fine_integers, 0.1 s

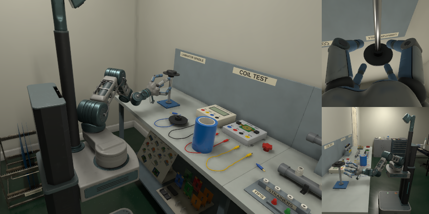R 629 430 192, 95 17 28, -32 63 71, 87, tips 0 -54 157, 53 0 158, 0 53 157, -53 0 158. Base. Camera -217 -747 649, 52 75 -41, 83 -55 7
62902,42953,19240,4315,12636,8595,8743,0,-5371,15747,5288,0,15752,0,5272,15740,-5268,0,15792,0,0,0

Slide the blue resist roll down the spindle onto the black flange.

60468,37169,19958,6647,13408,9261,14469,0,-8371,15747,8688,0,15752,0,8672,15740,-8668,0,15692,-2,0,-3
